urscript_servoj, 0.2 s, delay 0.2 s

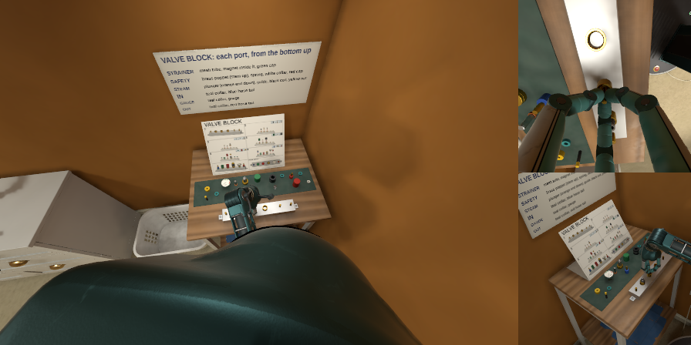R joints -39 -2 110 -30 -81 -133, 367 165 72, 0 0 -100, -98 18 0, 2, tips 0 -10 152, 8 5 152, -8 4 152. Torso joints 812. Base. Head 20 57. Camera 95 23 844, 51 18 -84, 34 -94 0
servoj([-0.6840, -0.0378, 1.9255, -0.5182, -1.4134, -2.3257])
rq_move(251)
set_thumb([0.000, -0.010, 0.152])
set_index([0.008, 0.005, 0.152])
set_middle([-0.008, 0.004, 0.152])
set_torso([0.812])
set_base([0.000, 0.000, 0.0000])
set_head([0.3430, 0.9954])

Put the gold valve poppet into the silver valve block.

servoj([-0.6839, -0.0389, 1.9241, -0.5181, -1.4113, -2.3250])
rq_move(241)
set_thumb([0.000, -0.013, 0.152])
set_index([0.011, 0.006, 0.152])
set_middle([-0.010, 0.006, 0.152])
set_base([0.000, 0.000, 0.0002])
